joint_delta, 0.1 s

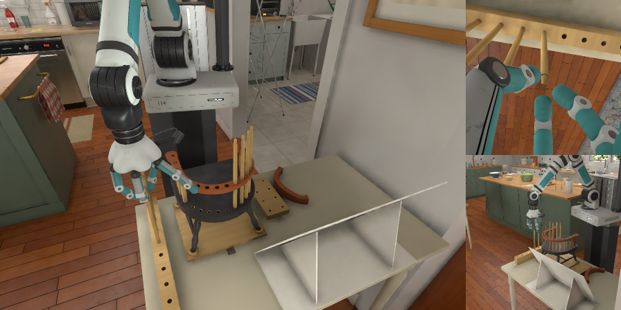R joints 9 23 114 0 44 22, 533 -72 251, 0 0 -100, 86 -51 0, 19, tips 0 -17 146, 113 -36 129, 10 14 146, -11 14 146, -111 -36 131. Torso joints 711. Base. Camera 996 66 662, -81 12 -58, 15 99 0

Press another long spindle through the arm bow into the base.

R500530503500466500500t500500500i500500500m500500500r500500499l498499498
